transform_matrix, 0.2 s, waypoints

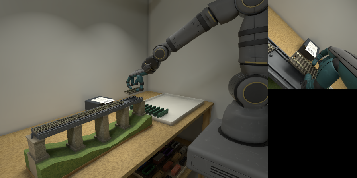R 484 69 1005, 12 6 -99, 99 1 12, 16, tips 14 19 91, 15 57 92, 5 37 53. Base. Camera 6 622 1181, 64 -74 -23, -76 -65 -1
matrix: -0.020 0.993 0.120 0.484 0.998 0.013 0.060 0.069 0.058 0.121 -0.991 1.005; gripper: 0.016; thumb: 0.014 0.019 0.091; index: 0.015 0.057 0.092; middle: 0.005 0.037 0.053
base: 0.000 0.000 0.000

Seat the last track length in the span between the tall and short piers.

matrix: -0.018 0.993 0.118 0.472 0.998 0.011 0.063 0.110 0.061 0.119 -0.991 0.996; gripper: 0.000; thumb: 0.015 0.027 0.089; index: 0.016 0.048 0.089
